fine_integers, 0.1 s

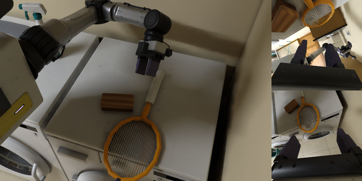R 529 -18 252, -13 76 -63, 99 4 -16, 94. L 339 394 179, 15 -76 -63, 83 -25 50, 47. Base. Camera 624 -182 846, -32 56 -77, 87 49 0
52867,-1797,25210,-16801,-16241,-6221,9400,33876,39400,17916,19629,11523,-3567,4735,0,0,0

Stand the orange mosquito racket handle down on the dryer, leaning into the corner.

52855,-1812,25209,-16801,-16238,-6222,9400,34298,38057,17250,20987,9950,-4046,4035,2,-6,2
